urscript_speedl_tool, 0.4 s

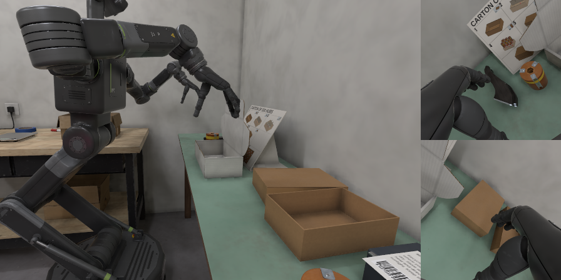R 17 67 695, 0 100 0, 99 0 16, 96, tips 15 -12 123, 21 106 124, 4 106 125, -13 107 122, -28 104 102. L -108 67 1367, 0 100 0, -100 0 -5, 96, tips 15 12 123, 21 -106 124, 4 -106 125, -13 -107 122, -28 -104 102. Base. Camera 343, 1 21 98, 100 -2 0

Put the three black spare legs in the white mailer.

speedl(in_tool([0.000, 0.000, 0.000, 0.00, 0.00, 0.00]), a=5) # right
rq_move(0) # right
set_thumb([0.000, 0.000, 0.000]) # right
set_index([0.000, 0.000, 0.000]) # right
set_middle([0.000, 0.000, 0.000]) # right
set_ring([0.000, 0.000, 0.000]) # right
set_little([0.000, 0.000, 0.000]) # right
speedl(in_tool([0.000, 0.000, 0.000, 0.00, 0.00, 0.00]), a=5) # left
rq_move(0) # left
set_thumb([0.000, 0.000, 0.000]) # left
set_index([0.000, 0.000, 0.000]) # left
set_middle([0.000, 0.000, 0.000]) # left
set_ring([0.000, 0.000, 0.000]) # left
set_little([0.000, 0.000, 0.000]) # left
set_base([0.000, 0.021, 0.004])
